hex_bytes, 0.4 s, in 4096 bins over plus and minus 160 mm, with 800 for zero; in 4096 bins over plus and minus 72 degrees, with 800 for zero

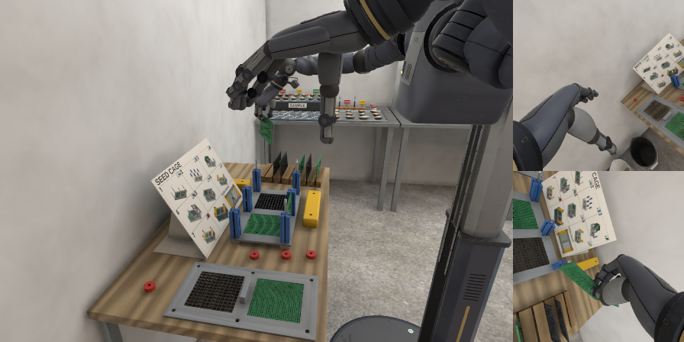R 30 325 1294, 3 96 28, -92 13 -36, 0, tips 16 40 124, 21 54 122, 4 52 120, -10 40 66, -22 39 60. L 33 96 396, -26 95 15, 83 30 -47, 96, tips 15 12 123, 21 -106 124, 4 -106 125, -13 -107 122, -28 -104 102. Base. Camera 647, -1 40 92, 100 3 0

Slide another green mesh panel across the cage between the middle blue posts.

AF59557167807D3643FFF800800800800800800800800800800800800800800800800800800800800800000800800800800800800800800800800800800800800800800800800
